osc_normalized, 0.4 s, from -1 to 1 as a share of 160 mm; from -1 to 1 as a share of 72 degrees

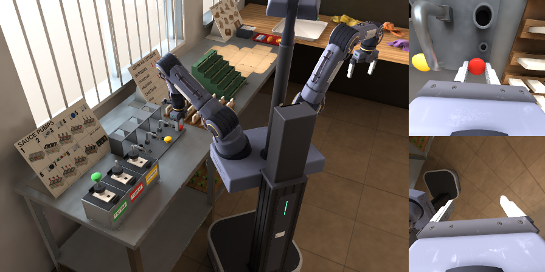R 182 -567 377, 0 0 -100, 0 -100 0, 110. L 473 295 32, 0 0 -100, 70 -71 0, 38. Base. Camera -1102 655 1232, 75 -24 -62, -30 -95 0

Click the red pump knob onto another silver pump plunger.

[0.000, 0.000, 0.000, 0.000, 0.000, 0.000, -1.00, 0.001, 0.005, 0.146, 0.000, 0.000, 0.000, 0.55, 0.000, 0.000, 0.000]
